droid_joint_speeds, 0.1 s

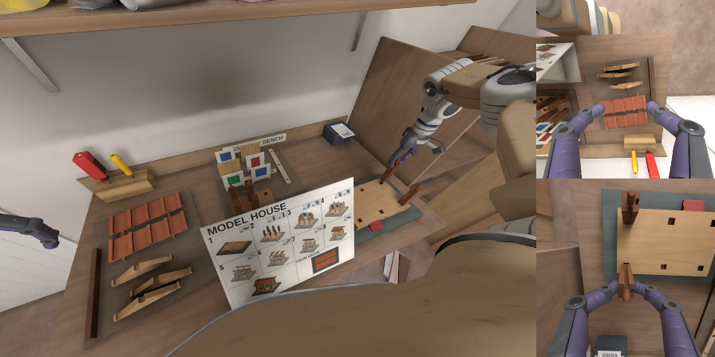R joints 101 57 -135 40 -70 31 -14, 356 -652 164, -1 0 -100, 0 100 0, 14, tips 0 -15 145, 0 16 146. L joints 147 42 -123 124 -75 38 76, 308 294 366, 0 0 -100, -1 100 0, 60, tips 0 38 146, 0 -38 147. Torso joints 631. Base. Head -21 50. Camera 88 -30 645, 60 -23 -77, -36 -93 0

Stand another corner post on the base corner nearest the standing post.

[0.00, 0.00, 0.00, 0.00, 0.00, 0.00, 0.00, 1.00, 0.000, 0.000, 0.000, 0.000, 0.000, 0.000, 0.00, 0.00, 0.00, 0.00, 0.00, 0.00, 0.00, 0.52, 0.000, 0.000, 0.000, 0.000, 0.000, 0.000, 0.000, 0.000, 0.000, 0.00, 0.00, 0.00]
